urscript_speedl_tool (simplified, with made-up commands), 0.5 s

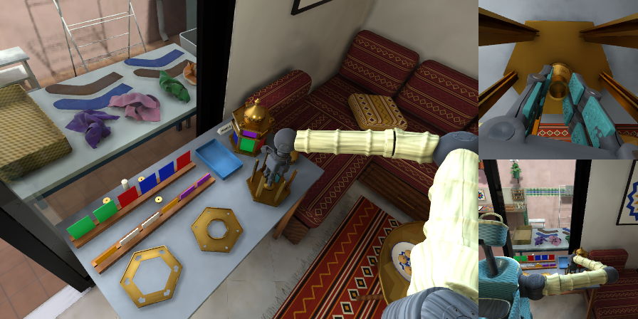R 253 873 628, 0 100 0, 86 0 52, 26. Base. Camera 948, 10 77 63, 99 -13 0

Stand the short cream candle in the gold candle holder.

speedl(in_tool([0.000, 0.000, -0.001, 0.00, 0.00, 0.00]), a=5)
rq_move(163)
set_base([0.000, 0.000, 0.000])
